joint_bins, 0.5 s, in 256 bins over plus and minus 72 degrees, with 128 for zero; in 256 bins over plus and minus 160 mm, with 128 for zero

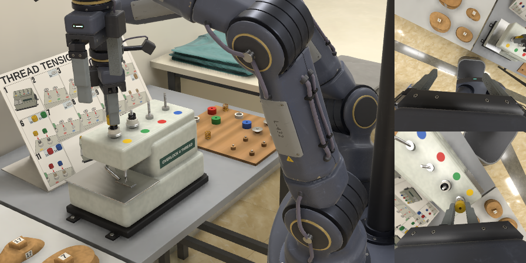R joints -44 46 -35 65 5 81 161, 535 -42 240, 0 0 -100, -57 82 0, 24. L joints -16 14 4 62 -21 110 14, 424 223 430, 0 0 -100, 0 -100 0, 110. Torso joints 401. Base. Camera -12 1118 808, 27 -86 -43, -96 -28 -3

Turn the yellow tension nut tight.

129 128 129 128 127 128 123 91 128 128 128 128 128 128 128 255 128 128 128 128
